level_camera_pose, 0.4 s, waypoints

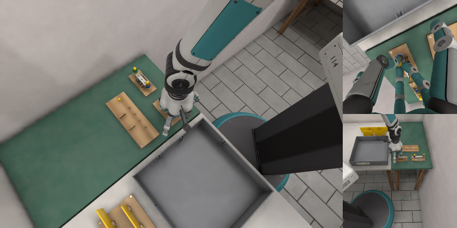R 37 609 250, 0 100 0, -77 0 64, 7, tips 0 -11 147, 89 -29 145, 7 8 146, -7 9 146, -89 -29 145. Camera 1458, 4 93 37, 100 -4 0
R509652312500600500423500564007t500500500i500500500m500500500r500500500l500500500

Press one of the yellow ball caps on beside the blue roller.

R509652312500600500423500564009t500499500i501500500m501500500r500501500
